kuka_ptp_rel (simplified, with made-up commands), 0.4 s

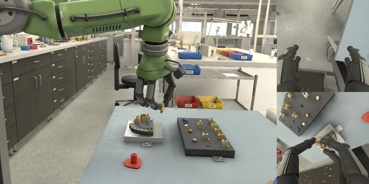R joints -8 -39 70 68 159 114 -68, 414 -79 100, 6 30 -95, -76 -61 -24, 9, tips 18 -24 146, 18 1 141, -18 8 146, -18 -99 132. L joints 20 -19 68 61 55 -141 125, 454 332 157, 0 0 -100, 0 -100 0, 126, tips 18 74 147, 18 -74 147, -18 -74 147, -18 74 147. Torso joints 847. Base. Camera 307 -755 298, 9 97 -24, 100 -9 2

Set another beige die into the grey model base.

R: PTP_REL {A1 -0.05, A2 -4.18, A3 0.97, A4 -0.11, A5 -0.01, A6 2.17, A7 -17.53}
R: GRIP(0.0)
L: PTP_REL {A1 -0.04, A2 0.17, A3 -0.09, A4 -0.13, A5 -0.04, A6 0.03, A7 0.01}
